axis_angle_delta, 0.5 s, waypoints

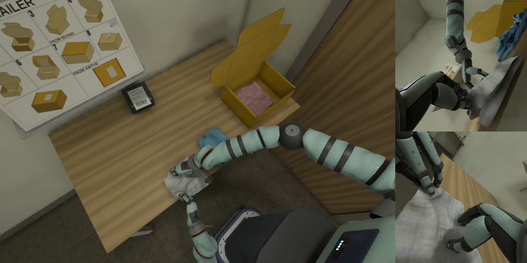R 561 68 15, 1 1 -100, 66 75 1, 41, tips 12 12 105, 17 65 105, 3 65 105. L 488 132 46, 85 -12 -52, -44 38 -81, 0, tips 14 -30 106, 22 -39 105, 3 -39 106. Base. Camera 386 188 897, 28 -32 -91, -70 -71 3

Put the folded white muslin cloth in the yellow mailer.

right position: -0.1 0.0 -0.4; rotation: -0.29 0.95 0.07 0.3; gripper: 4.1; thumb: 0.1 0.0 0.0; index: 0.0 -0.1 0.0; middle: 0.0 0.0 0.0
left position: -0.6 0.3 -2.0; rotation: -0.18 -0.98 0.00 3.0; thumb: 0.0 -2.0 -0.7; index: -0.5 0.9 -0.4; middle: 0.1 0.5 -0.3
base: 0.0 0.0 0.0
